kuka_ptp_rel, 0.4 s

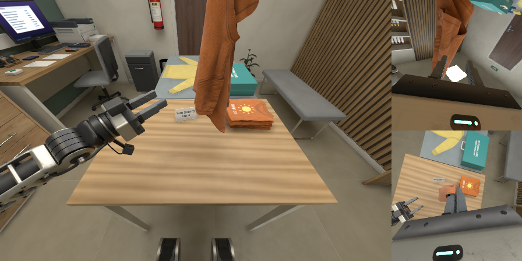R joints 137 13 -85 65 -85 102 24, 491 -66 538, 60 -3 -80, 36 -88 30, 3. L joints 12 58 -26 135 -149 8 29, 425 105 260, 66 -74 12, 75 67 0, 45. Torso joints 378. Base. Head 0 46. Camera 121 0 452, 70 0 -72, 0 -100 0

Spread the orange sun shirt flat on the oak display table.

R: PTP_REL {A1 -0.67, A2 -2.23, A3 0.40, A4 -3.23, A5 1.34, A6 -0.57, A7 14.13}
R: GRIP(0.0)
L: PTP_REL {A1 -4.71, A2 -5.83, A3 4.20, A4 0.68, A5 -2.49, A6 3.30, A7 -2.99}
